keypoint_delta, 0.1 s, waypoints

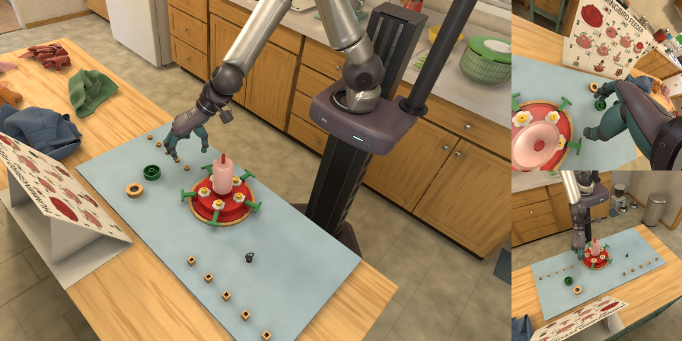R -130 670 729, 2 100 1, -95 2 -31, 67, tips 15 6 124, 24 87 126, 6 88 125, -10 40 66, -21 39 60. Base. Camera 843, 6 71 71, 100 -9 0

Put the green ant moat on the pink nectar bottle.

R425552530495499498503499504t500500500i500501500m500500500r500500500l500500499 B500500500
